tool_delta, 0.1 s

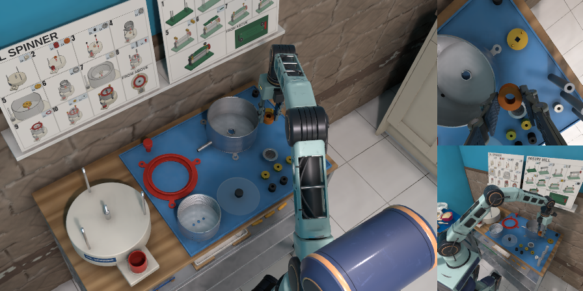R 251 1307 1047, 0 100 0, 98 0 22, 38. Base. Camera 1445, 5 82 57, 100 -6 0

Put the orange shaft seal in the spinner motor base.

R478452491500499492496 B500500500
